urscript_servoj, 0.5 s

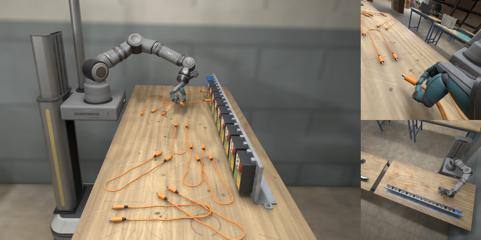R joints -44 60 -62 82 17 81 149, 489 -74 914, 24 -32 -92, -91 -41 -10, 0, tips 15 28 90, 16 43 92, 5 37 57. Torso joints 539. Base. Camera 447 -1447 1422, 3 92 -40, 100 -2 3
servoj([-0.7604, 1.0559, -1.0884, 1.4298, 0.2966, 1.4110, 2.6052])
rq_move(255)
set_thumb([0.015, 0.028, 0.090])
set_index([0.016, 0.043, 0.092])
set_middle([0.005, 0.037, 0.057])
set_torso([0.539])
set_base([0.000, 0.000, 0.0000])

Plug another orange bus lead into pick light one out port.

servoj([-0.8975, 0.8384, -1.0383, 1.7030, 0.1616, 0.8374, 2.1142])
set_thumb([0.015, 0.030, 0.090])
set_index([0.017, 0.040, 0.090])
